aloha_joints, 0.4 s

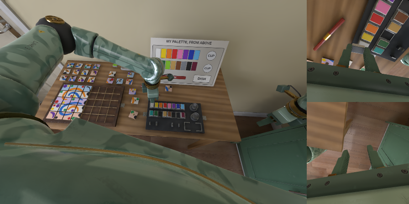R joints 74 71 -88 104 104 -89 21, 421 -397 106, 0 -1 -100, 64 -77 1, 44. L joints 85 31 -110 108 97 -83 39, 398 120 68, -1 1 -100, -91 -41 0, 29. Torso joints 365. Base. Camera 118 20 583, 44 15 -88, 31 -95 0
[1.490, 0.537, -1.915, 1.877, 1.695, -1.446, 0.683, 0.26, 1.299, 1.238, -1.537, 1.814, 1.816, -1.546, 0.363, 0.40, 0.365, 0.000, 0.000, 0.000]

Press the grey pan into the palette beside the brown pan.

[1.458, 0.193, -1.901, 1.749, 1.719, -1.488, 0.777, 0.00, 1.299, 1.238, -1.537, 1.814, 1.816, -1.546, 0.364, 0.40, 0.366, 0.000, 0.000, 0.000]
